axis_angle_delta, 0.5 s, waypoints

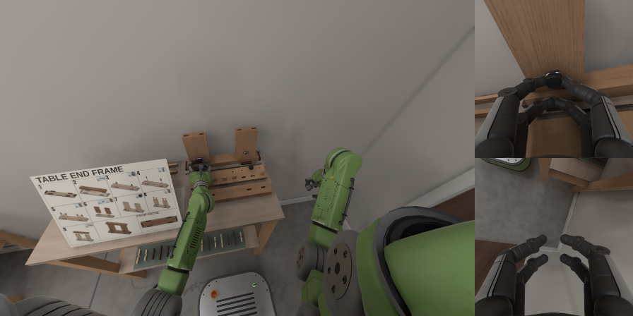R 401 -421 914, 14 -10 -99, 96 25 11, 20, tips 19 -18 147, 18 18 146, -18 18 147, -18 -18 147. L 632 86 924, 97 6 -25, 0 -97 -24, 19, tips 19 16 146, 18 -18 146, -18 -4 142, -18 6 142. Base. Camera 109 -14 1544, 65 -11 -75, -17 -98 0

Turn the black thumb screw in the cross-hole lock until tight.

right position: 0.0 0.0 0.0; gripper: 2.0; index: 0.0 0.0 0.0; middle: 0.0 0.0 0.0; ring: 0.0 0.0 0.0
left position: 0.0 1.2 1.2; rotation: 1.00 0.00 0.01 59.1; gripper: 0.4; thumb: 0.0 -1.7 -0.7; index: 0.0 2.4 -1.0; middle: 0.0 0.9 -0.5; ring: 0.0 -1.0 -0.5
base: 0.0 0.0 0.0
